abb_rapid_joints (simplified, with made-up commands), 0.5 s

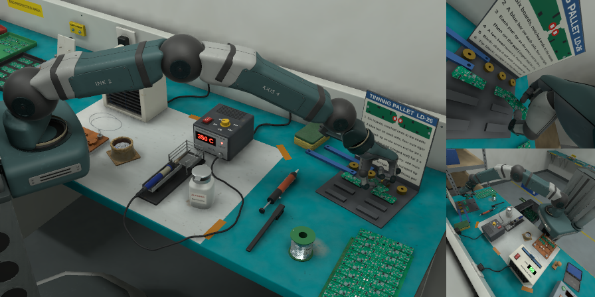R joints 30 68 49 23 -26, 734 -399 63, -5 -28 -96, 99 -17 0, 11, tips 18 29 106, 17 64 108, 6 44 64. Torso joints 574. Base. Camera -66 -1095 917, 38 71 -60, 88 -48 0
MoveAbsJ [30.5,68.2,49.1,22.6,-26.1], v10, fine, tool0;
g_MoveTo 10.6;
Set_thumb [17.9,28.9,106.3];
Set_index [17.5,64.4,108.1];
Set_middle [6.3,44.4,63.9];
Set_torso [573.5];
Set_base [0.0,0.0,0.0];

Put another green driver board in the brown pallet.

MoveAbsJ [27.1,48.0,78.8,13.6,-22.6], v300, fine, tool0;
g_MoveTo 7.2;
Set_thumb [17.6,30.9,105.3];
Set_index [17.7,61.3,107.0];
Set_middle [6.3,44.4,66.9];
Set_base [0.1,0.0,0.0];
